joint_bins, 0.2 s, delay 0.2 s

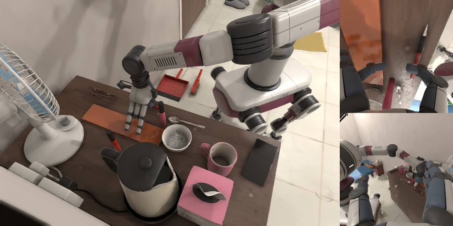R joints 142 70 51 102 10 -65 -5, 512 -203 409, -5 100 -7, 100 5 4, 126, tips 0 -75 145, 23 74 147, 0 74 147, -23 74 147. L joints 104 11 62 54 101 70 -94, 712 140 20, 5 10 -99, -71 -70 -10, 39, tips 0 29 129, 23 -102 130, 0 -28 130, -23 -100 131. Torso joints 148. Camera 764 628 676, -17 -56 -81, -93 35 -5

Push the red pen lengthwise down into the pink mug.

128 128 128 128 128 128 128 255 128 128 128 128 128 128 128 128 128 128 128 128 137 137 125 161 124 128 137 60 128 123 128 128 128 128 128 132 128 128 129 129 128
